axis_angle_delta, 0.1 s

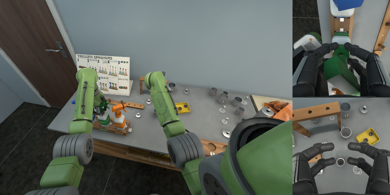R 622 -338 201, 41 -40 -82, -70 -71 0, 25, tips 18 -21 131, 18 21 131, -18 21 131, -18 -21 131. L 639 42 171, 0 0 -100, 83 -55 0, 10, tips 19 13 145, 18 -13 145, -18 -14 145, -18 14 145. Base. Head -22 48. Camera 108 -30 804, 62 -25 -74, -37 -93 0

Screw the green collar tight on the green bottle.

right position: 0.0 0.0 0.0; gripper: 2.6; thumb: 0.0 0.0 0.0; index: 0.0 0.0 0.0; middle: 0.0 0.0 0.0; ring: 0.0 0.0 0.0
left position: 0.0 0.0 0.1; rotation: 0.03 0.05 1.00 0.5; gripper: 1.6; thumb: 0.0 0.7 0.1; index: 0.0 -0.5 0.0; middle: 0.0 -0.4 0.0; ring: 0.0 0.5 0.0
base: 0.0 0.0 0.0
